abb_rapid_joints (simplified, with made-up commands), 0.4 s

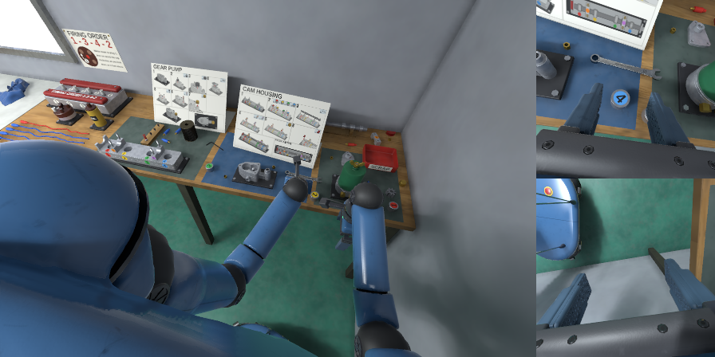R joints -26 23 89 2 -108 99, 519 13 131, 3 6 -100, 95 32 5, 94. L joints -4 10 92 -18 -57 -154, 654 227 119, 71 20 -67, 29 -96 3, 57. Torso joints 781. Base. Camera 96 39 851, 54 32 -78, 51 -86 0
T_ROB_R: MoveAbsJ [-26.5,22.6,88.5,2.5,-108.1,98.6], v10, fine, tool0;
T_ROB_R: g_MoveTo 94.0;
T_ROB_L: MoveAbsJ [-4.5,9.7,91.6,-17.7,-56.8,-154.0], v10, fine, tool0;
T_ROB_L: g_MoveTo 56.5;
Set_torso [780.6];
Set_base [0.0,0.0,0.0];

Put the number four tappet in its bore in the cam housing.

T_ROB_R: MoveAbsJ [-26.4,22.6,88.6,2.5,-108.2,98.6], v10, fine, tool0;
T_ROB_L: MoveAbsJ [-4.7,10.9,86.4,-20.3,-53.0,-152.5], v60, fine, tool0;
